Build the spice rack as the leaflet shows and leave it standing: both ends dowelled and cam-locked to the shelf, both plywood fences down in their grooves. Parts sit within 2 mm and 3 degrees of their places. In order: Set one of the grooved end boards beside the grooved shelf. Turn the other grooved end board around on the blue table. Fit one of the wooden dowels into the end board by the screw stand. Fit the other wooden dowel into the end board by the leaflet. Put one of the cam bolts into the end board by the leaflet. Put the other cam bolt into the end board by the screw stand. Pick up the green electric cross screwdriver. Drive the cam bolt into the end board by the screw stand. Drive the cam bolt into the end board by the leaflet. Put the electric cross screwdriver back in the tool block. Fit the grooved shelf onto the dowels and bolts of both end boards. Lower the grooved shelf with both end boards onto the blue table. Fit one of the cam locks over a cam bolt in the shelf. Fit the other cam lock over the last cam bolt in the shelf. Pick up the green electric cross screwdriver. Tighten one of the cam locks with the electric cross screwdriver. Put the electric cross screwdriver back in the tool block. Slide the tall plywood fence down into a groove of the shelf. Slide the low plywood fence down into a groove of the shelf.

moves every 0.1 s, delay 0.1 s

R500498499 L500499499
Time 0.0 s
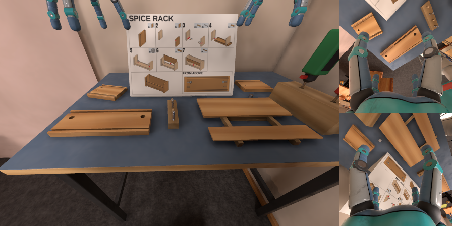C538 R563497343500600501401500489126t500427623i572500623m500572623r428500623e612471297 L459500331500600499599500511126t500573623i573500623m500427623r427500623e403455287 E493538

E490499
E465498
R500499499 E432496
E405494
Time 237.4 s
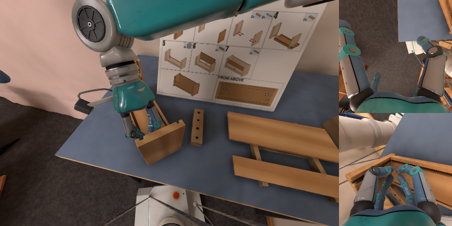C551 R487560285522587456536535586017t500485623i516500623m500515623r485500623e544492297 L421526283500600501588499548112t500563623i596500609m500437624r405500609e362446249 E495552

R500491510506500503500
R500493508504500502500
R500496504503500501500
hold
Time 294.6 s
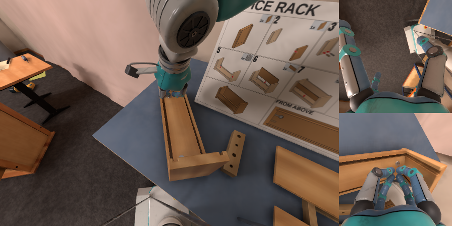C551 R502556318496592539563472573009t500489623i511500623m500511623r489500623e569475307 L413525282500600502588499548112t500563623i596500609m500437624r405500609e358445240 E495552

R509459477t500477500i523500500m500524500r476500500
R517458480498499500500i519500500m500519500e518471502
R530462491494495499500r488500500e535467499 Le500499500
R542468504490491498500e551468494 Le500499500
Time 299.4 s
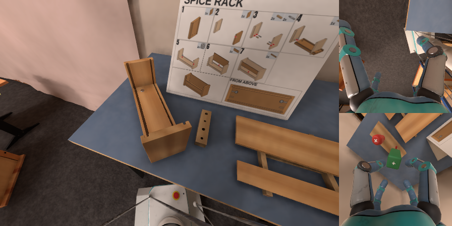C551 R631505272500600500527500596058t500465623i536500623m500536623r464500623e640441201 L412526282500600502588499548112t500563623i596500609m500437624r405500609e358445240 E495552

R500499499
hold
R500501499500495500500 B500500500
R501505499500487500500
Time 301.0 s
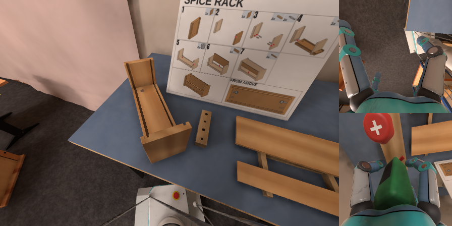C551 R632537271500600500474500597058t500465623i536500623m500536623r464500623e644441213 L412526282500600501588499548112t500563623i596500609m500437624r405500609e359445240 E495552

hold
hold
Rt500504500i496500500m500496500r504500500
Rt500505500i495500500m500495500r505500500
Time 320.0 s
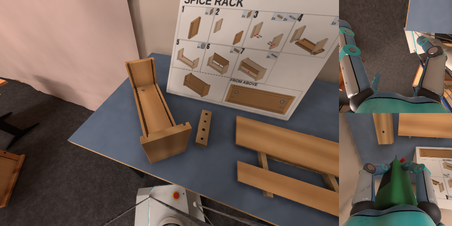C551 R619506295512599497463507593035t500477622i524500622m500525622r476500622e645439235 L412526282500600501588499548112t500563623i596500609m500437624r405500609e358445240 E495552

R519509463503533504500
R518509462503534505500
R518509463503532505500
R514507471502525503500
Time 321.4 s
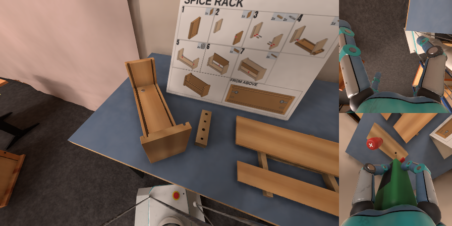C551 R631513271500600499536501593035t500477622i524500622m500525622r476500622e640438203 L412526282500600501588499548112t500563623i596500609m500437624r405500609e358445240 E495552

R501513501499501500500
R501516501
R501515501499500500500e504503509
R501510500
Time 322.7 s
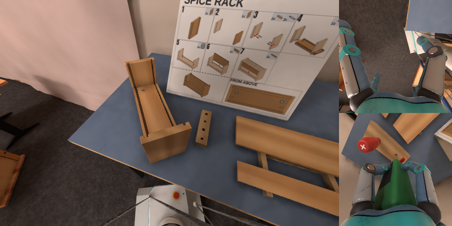C551 R632523272499600498537502593035t500477622i524500622m500525622r476500622e642439208 L412526282500600502588499548112t500563623i596500609m500437624r405500609e358445240 E495552

R499502499499500501500
R500503499
R500503499
R500503499
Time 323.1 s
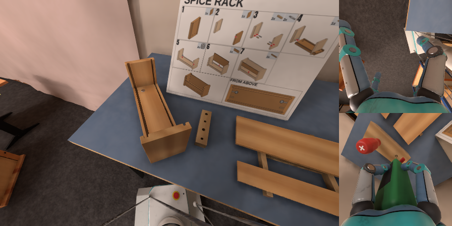C551 R631525272498600497536504593035t500477622i524500622m500525622r476500622e642439209 L412526282500600501588499548112t500563623i596500609m500437624r405500609e358445240 E495552

R500503499
R500503499
R500503499
R499503499
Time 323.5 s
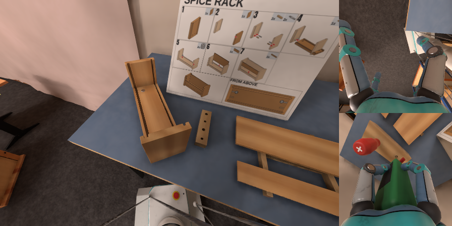C551 R631527272498600497537503593035t500477622i524500622m500525622r476500622e642439210 L412526282500600502588499548112t500563623i596500609m500437624r405500609e358445240 E495552

R499503500
R500503500
R500502500
R500500499
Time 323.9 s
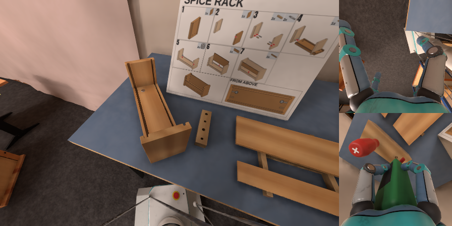C551 R631529272499600497537503593035t500477622i524500622m500525622r476500622e643439211 L412526282500600502588499548112t500563623i596500609m500437624r405500609e358445240 E495552

hold
hold
hold
R500502499
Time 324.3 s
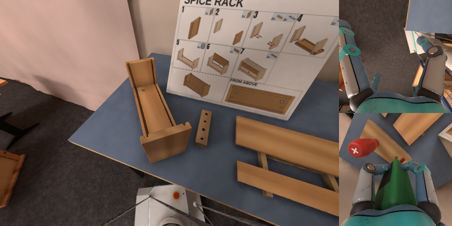C551 R631530272499600497537503593035t500477622i524500622m500525622r476500622e643439212 L412526282500600502588499548112t500563623i596500609m500437624r405500609e358445240 E495552

R500507499500499500500
R499510500
R499511500
R500510500
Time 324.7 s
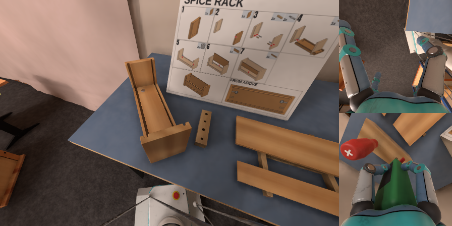C551 R631534272499600497536503593035t500477622i524500622m500525622r476500622e643439214 L412526282500600502588499548112t500563623i596500609m500437624r405500609e358445240 E495552

R500508499
R500505499
R500502500
hold
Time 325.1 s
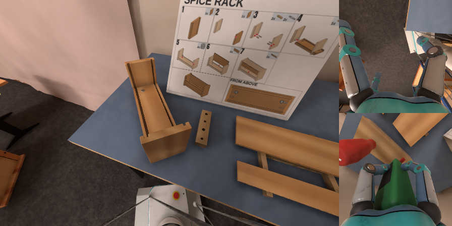C551 R631538272499600497536503593035t500477622i524500622m500525622r476500622e644439217 L412526282500600502588499548112t500563623i596500609m500437624r405500609e358445240 E495552

hold
hold
hold
hold
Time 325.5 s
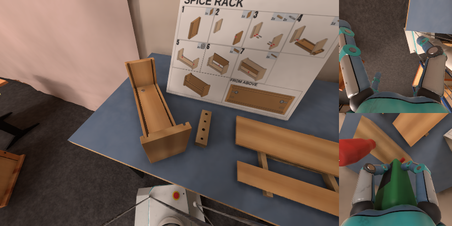C551 R631538272499600497536503593035t500477622i524500622m500525622r476500622e644439218 L412526282500600502588499548112t500563623i596500609m500437624r405500609e358445240 E495552

R500498499501500499500
hold
R499499499500500500500
hold
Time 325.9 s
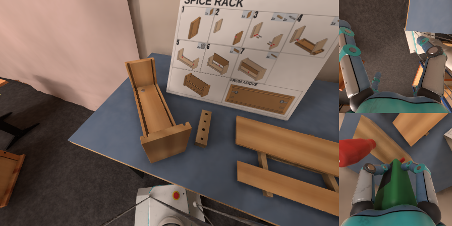C551 R631538272499600498536502593035t500477622i524500622m500525622r476500622e644439217 L412526282500600502588499548112t500563623i596500609m500437624r405500609e358445240 E495552

R500500500
hold
R500498499
hold
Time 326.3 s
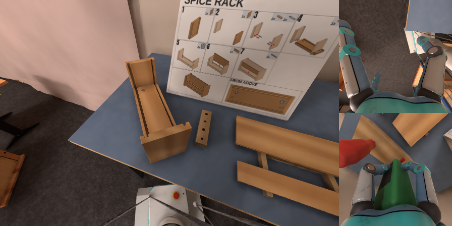C551 R631538272499600498536503593035t500477622i524500622m500525622r476500622e644439218 L412526282500600502588499548112t500563623i596500609m500437624r405500609e359445240 E495552

hold
hold
hold
hold
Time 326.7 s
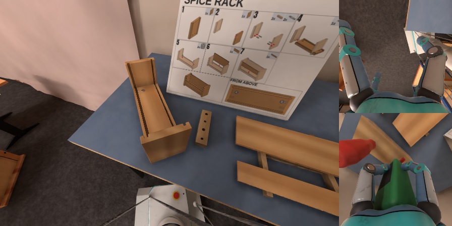C551 R631538272499600498536503593035t500477622i524500622m500525622r476500622e644439218 L412526282500600501588499548112t500563623i596500609m500437624r405500609e359445240 E495552

R500499500t500525485i464500477m500464477r535500477
Rt500509496i486500495m500486495r514500495
Rt500499500i500500501m500500501r500500501
R500499499t500498500i502500500m500502500r498500500
R500499499500501500500t500497500i502500500m500502500r498500500
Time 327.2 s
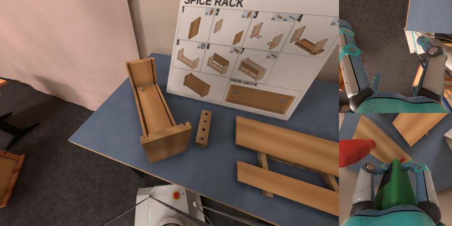C551 R631538272499600498536502593038t500475622i526500623m500527623r474500623e644439218 L412526282500600502588499548112t500563623i596500609m500437624r405500609e359445240 E495552

Rt500497499i503500499m500503499r497500499
Rt500491500i509500500m500509500r491500500
hold
Rt500494501m500506501
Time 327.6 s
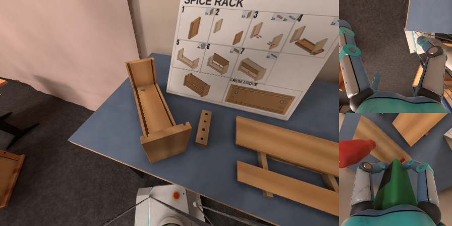C551 R631538272499600498537502593050t500469622i531500623m500532622r469500622e644439217 L412526282500600502588499548112t500563623i596500609m500437624r405500609e359445240 E495552

hold
hold
hold
hold
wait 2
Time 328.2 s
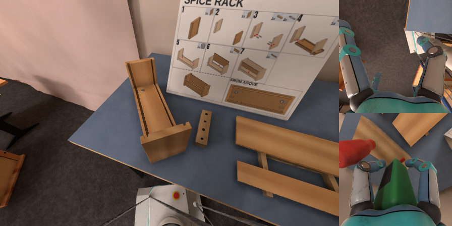C551 R631538272499600498537503593058t500465623i536500623m500536623r464500623e644439218 L412526282500600502588499548112t500563623i596500609m500437624r405500609e359445240 E495552

hold
R500499500
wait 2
R500472500
R500445500500499500500
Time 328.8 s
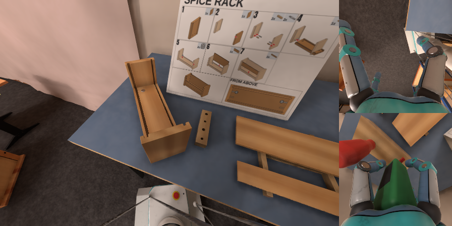C551 R631537272499600497537503593058t500465623i536500623m500536623r464500623e644439218 L412526282500600501588499548112t500563623i596500609m500437624r405500609e358445240 E495552

R499436499
R499440499500499500500e492502474
R500463499
R500487499
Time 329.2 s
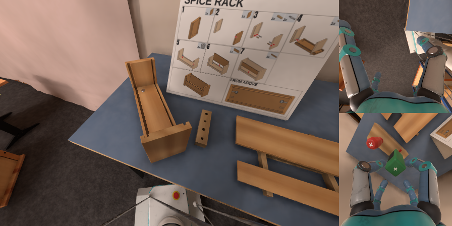C551 R631511272500600499535501593058t500465623i536500623m500536623r464500623e640438204 L412526282500600502588499548112t500563623i596500609m500437624r405500609e359445240 E495552

hold
R500499500
Rt500499500
Rt500494502i509500502m500505502r493500502
Rt500482503i528500502m500517503r476500502
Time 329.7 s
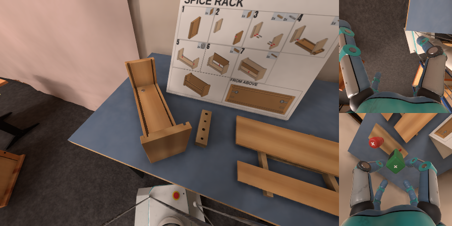C551 R631510272499600498535502593058t500465623i536500623m500536623r464500623e640438203 L412526282500600502588499548112t500563623i596500609m500437624r405500609e359445240 E495552

Rt500474502i545500495m500529501r456500496
Rt500471499i551500484m500531498r449500486
Ri532500487m500523497r466500488
Rt500488497i520500488r481500489
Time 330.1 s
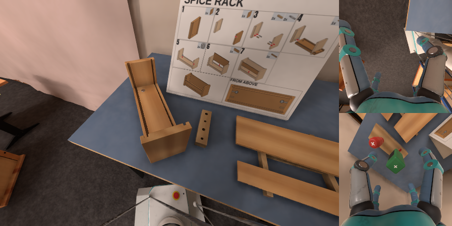C551 R631510272499600498535502593108t500440626i575500621m500561626r426500622e640438203 L412526282500600502588499548112t500563623i596500609m500437624r405500609e359445240 E495552

Ri509500493r490500492
Ri505500496
R498499502499500500500t500504500i503500498m500496500
R487497514498500498500t500507500m500495500
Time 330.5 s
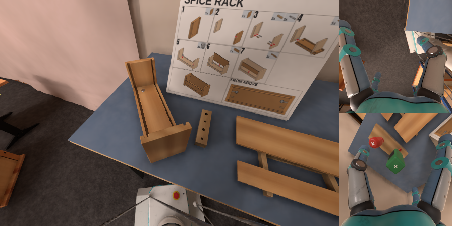C551 R631510272499600498535502594126t500428623i595500610m500573623r406500610e640438203 L412526282500600502588499548112t500563623i596500609m500437624r405500609e359445240 E495552

R475495527496499496500t500506500
R465498535496499495500t500504500m500496500r499500500
R458504536497500496500t500502500m500496500
R455514530500500500500t500503501m500493502r501500501
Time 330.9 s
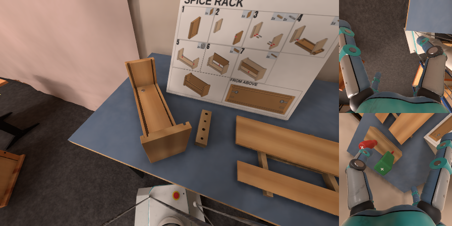C551 R622509282504600493535505594119t500435623i596500608m500567623r404500608e644438220 L412526282500600502588499548112t500563623i596500609m500437624r405500609e359445240 E495552

R453522524504500503500t500517502i498500502m500473502r504500503
R451527521505500504500t500504501i499500500m500492501r501500501
R451528520505499505500t500517501i498500502m500473500r503500502
R452529519505499505500t500490498i501500499m500514497r498500498e489513550
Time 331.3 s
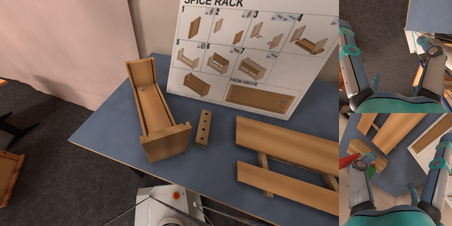C551 R601518294503600496535503594091t500446625i595500609m500550626r406500610e644441245 L412526282500600502588499548112t500563623i596500609m500437624r405500609e358445240 E495552

R455530515505500505500t500491498i503500497e485514547
R464534501i503500497r497500498
R473538486501500500500
R482541473500500499500i503500497
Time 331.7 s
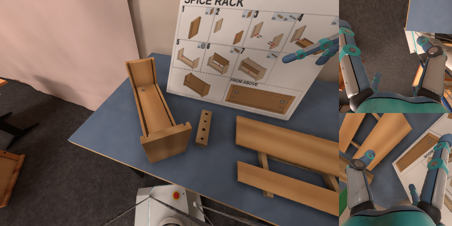C551 R582533300497600502534500594109t500438624i594500610m500560624r404500608e639448265 L412526282500600501588499548112t500563623i596500609m500437624r405500609e359445240 E495552

R489542466499500498500i502500498
R493534470499500498500
R496523479499499499500
R498512488
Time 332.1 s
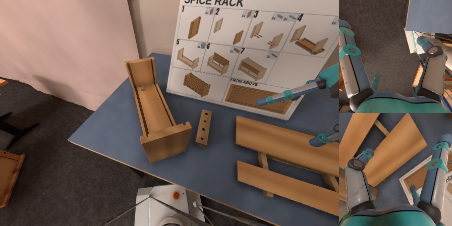C551 R575550288499600500534500594114t500437623i594500611m500564623r403500608e636460273 L412525282500600502588499548112t500563623i596500609m500437624r405500609e358445240 E495552

R499504494500500499500
Ri502500498
R500499499
hold
